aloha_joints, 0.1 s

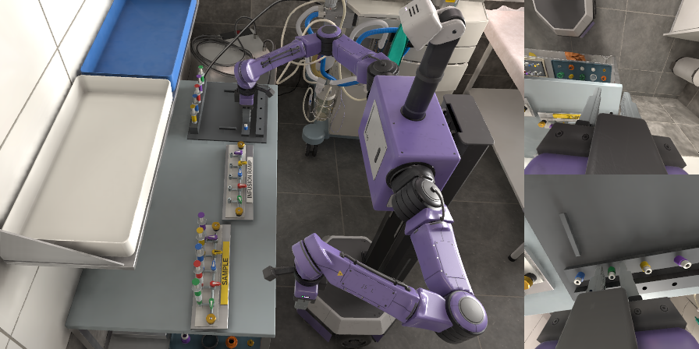R joints 78 65 95 97 -64 -102 66, 513 -342 33, 0 0 -100, -3 -100 0, 28. L joints 113 101 81 123 -39 -130 -118, 359 440 162, 0 0 -100, 12 99 0, 38. Torso joints 769. Camera 496 864 1159, -3 -63 -78, -100 0 4
[1.971, 1.764, 1.413, 2.141, -0.687, -2.270, -2.053, 0.41, 1.363, 1.135, 1.654, 1.700, -1.114, -1.780, 1.148, 0.30, 0.769]

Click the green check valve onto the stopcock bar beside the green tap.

[1.971, 1.764, 1.413, 2.140, -0.687, -2.269, -2.053, 0.41, 1.363, 1.136, 1.654, 1.701, -1.114, -1.780, 1.148, 0.00, 0.769]
